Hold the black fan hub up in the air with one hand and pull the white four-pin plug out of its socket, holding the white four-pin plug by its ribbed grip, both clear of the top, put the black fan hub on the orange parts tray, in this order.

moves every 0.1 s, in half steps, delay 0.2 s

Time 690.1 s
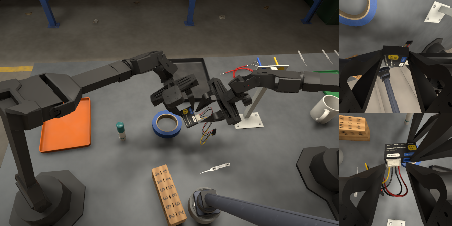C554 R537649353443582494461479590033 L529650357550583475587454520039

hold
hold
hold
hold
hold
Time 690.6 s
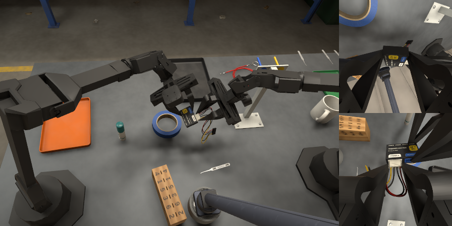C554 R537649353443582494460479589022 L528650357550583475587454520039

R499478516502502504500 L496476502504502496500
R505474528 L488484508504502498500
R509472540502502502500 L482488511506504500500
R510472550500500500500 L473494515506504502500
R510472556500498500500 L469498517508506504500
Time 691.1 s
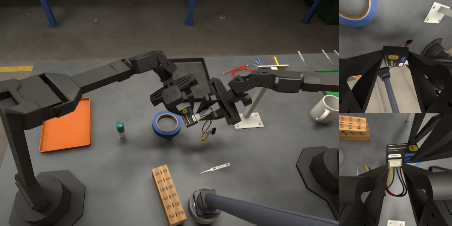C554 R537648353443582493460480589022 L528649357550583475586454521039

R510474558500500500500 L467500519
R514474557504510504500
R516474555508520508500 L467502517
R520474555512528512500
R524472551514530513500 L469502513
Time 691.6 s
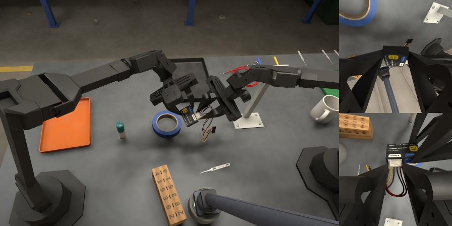C554 R537648354445583490456482588022 L528649358550583475586454521039

R524470551510520508500 L472502511506508504500
R524470555504506502500 L470502511
R520470559498496498500 L468502513504504506500
R518470563496494496500
R516472565500506500500 L463506519
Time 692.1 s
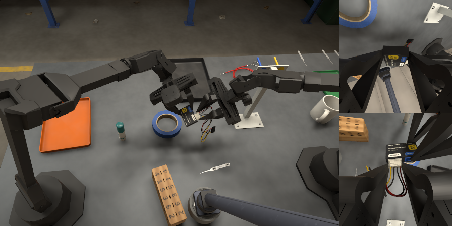C554 R537648354443582493459479589022 L528649357550583475586454519039

R520474563506520506500
R524474561510530510500 L463508519
R526472559514532513500
R528472559508522506500 L468508513506508506500
R526472563504510502500
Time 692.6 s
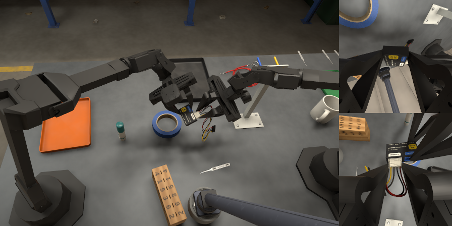C554 R537648355442581495462478590022 L527649358550583476586454520039

R526472565502506500500 L465508515
hold
R520472565502512502500
hold
hold
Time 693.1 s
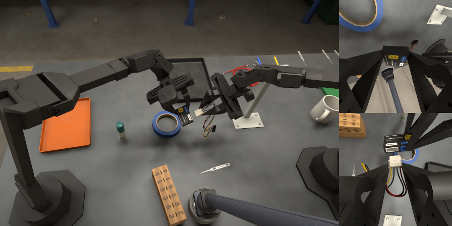C554 R541648362444583497465479591022 L523651360547585476588456517039

R492472498
hold
hold
hold
hold
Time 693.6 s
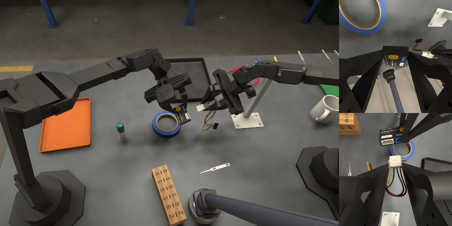C554 R541648362444583497465479591022 L523651360546585476588457517039

hold
hold
hold
hold
hold
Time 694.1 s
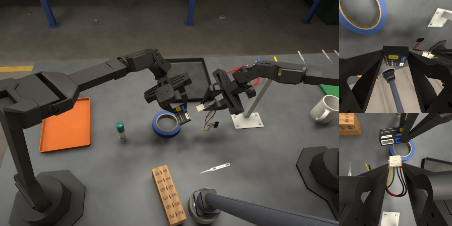C554 R541648362444583497465479591022 L523651360546585476589457517039

hold
hold
hold
hold
hold
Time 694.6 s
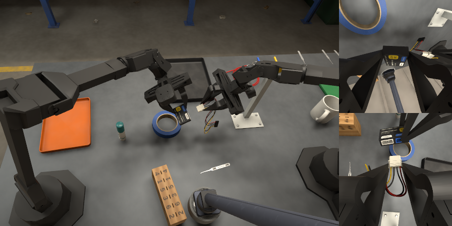C554 R541648362444583497465479591022 L523651360546585476589457517039

R494476500 L486488495498496498500
R492480498502498506500 L466488497496490498500
R490484494502496506500 L432482499494476496500
R488490490500494506500 L402466506492460492500
R487498485500492504500 L380458510490446490500
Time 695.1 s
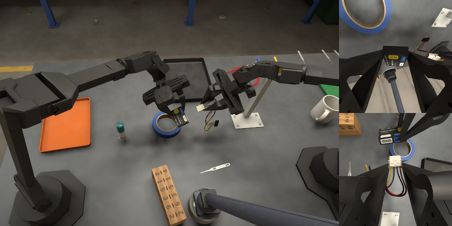C554 R541647362444583497464479591022 L519654359546585474589459521039

R485508481498490502500 L370460507486436489500
R483516477496488502500 L368466503484430491500
R481520473494486502500 L370472501484428491500
R481524471492482500500 L372478503482426491500
R479530469490480500500 L376482503482426489500
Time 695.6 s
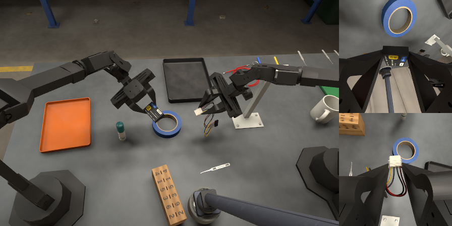C554 R539651359444582491458481589022 L493650360556581487570461560039

R477530467488478500500 L378488505482424489500
R475526467488478500500 L380494506482424491500
R475526467488476500500 L380500506482424491500
R475526467488476500500 L380506504482424491500
R475526467490476502500 L378512503482424491500
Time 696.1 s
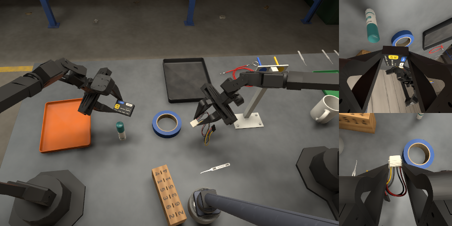C554 R536660353449583477444489582022 L468650360562578506528471592039

R475526469490478502500 L378518503482424493500
R475524469490480502500 L378526503482426493500
R475522471490482500500 L376536505482426493500
R477518475492484502500 L374546505482426493500
R479514477494486502500 L374554507482428493500
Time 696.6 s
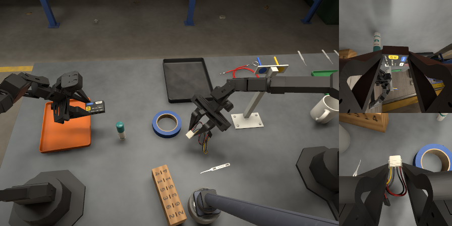C554 R533668347456582464432496573022 L443656361557578525477485596039

R481508481496488504500 L380564506482434493500
R483504485 L392566504484444495500
R482500487498494504500 L414558503488456496500
R484496491 L438544504492470498500
L464526505
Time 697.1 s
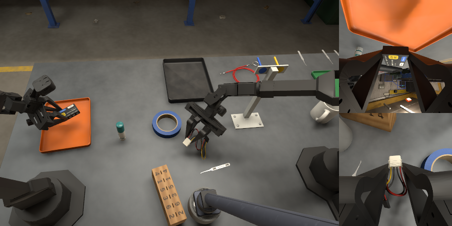C554 R532673343460581458427499568022 L420668361546580538439498579039

L482512503
L494504504502496500500
hold
hold
L498498502
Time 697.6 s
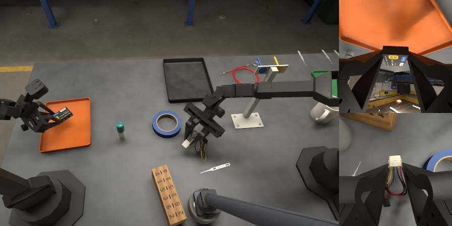C554 R531674343460581457426499568022 L416672361544581540433499575039

hold
R490486498 L498500502
R488496496 L498512504500498502500
R488510494 L498528504500500504500
R486526491500500502500 L498546504500500506500
R488538492 L500556504502500508500
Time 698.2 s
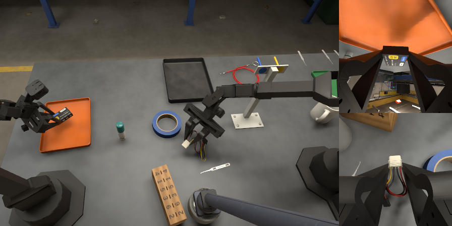C554 R531675342460581457426499567022 L415673361543581540433499574039

R490540490498500502500 L500552502
R490534490 L502542502500498504500
R492528490498500502500 L502526500
R494522492
R496512492
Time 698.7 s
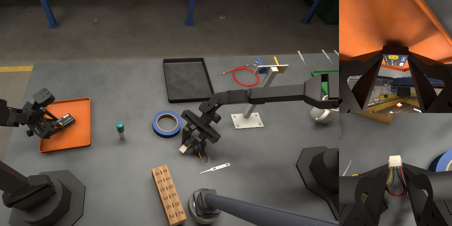C554 R529683341460581457426499567022 L415683361540583539434497575039

R496504494
L500500502
hold
hold
L500500502500500500500
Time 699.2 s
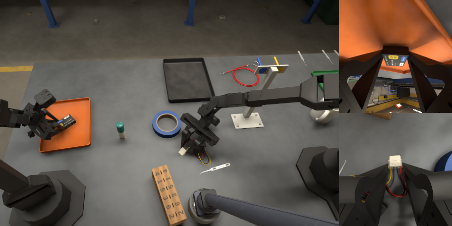C554 R529685341460581456426500567022 L416683361540583539433497574039

hold
R496498498
R496502498
R496506498
R498510498500500500500
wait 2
R500496498 L500496502
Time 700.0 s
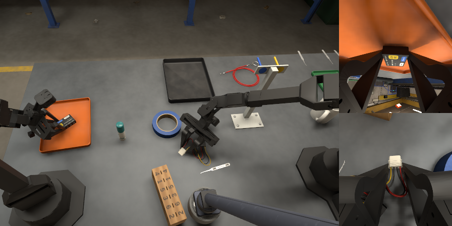C554 R529685341459580456426499567022 L416683361540583539433497574039

R500486498500500498514 L500494502500500500512
R500482498 L500492502
hold
hold
R490478502 L498490504
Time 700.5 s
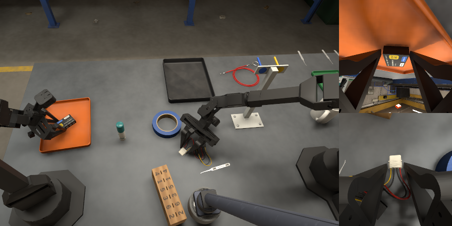C554 R530686340461581456426502567035 L416684361540583539433498574051

R492464502 L498476504
R494446504502500504512 L498458504502500500512
R496414506 L492426502
R496378512 L486398499
R499352522 L478380493
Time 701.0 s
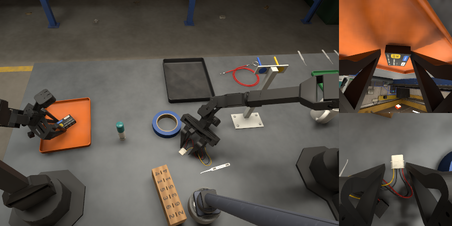C554 R531685340463582455426504567044 L416681360541583537433500574060

R507348528 L474378489506502504500
R509366528 L474396487
R509392524 L476420491
R503420516 L484446495
hold
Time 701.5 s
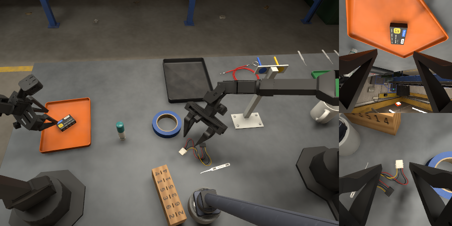C554 R533666343463581455426504567048 L413662358541583538433499574063

hold
hold
hold
hold
hold
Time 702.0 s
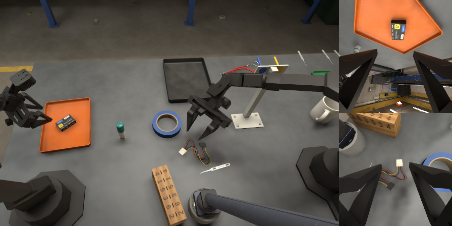C554 R534663344464582455426504567048 L412658357541583538434499575063

hold
hold
hold
hold
hold
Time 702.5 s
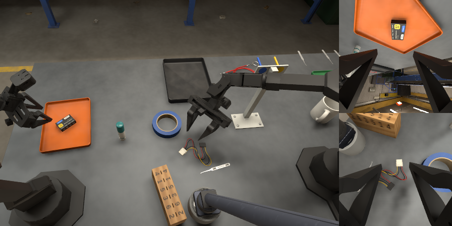C554 R534663344463582455426504567048 L412658357541583538434499575063

hold
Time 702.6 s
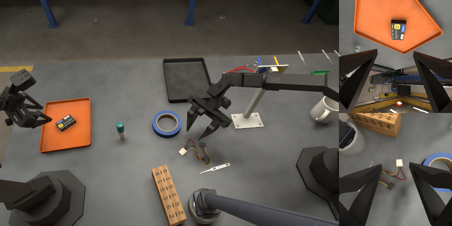C554 R534663344463582455426504567048 L412658357541583538434499575063

hold
hold
hold
hold
hold
hold
hold
hold
hold
hold
hold
hold
hold
hold
hold
hold
R492462504
done
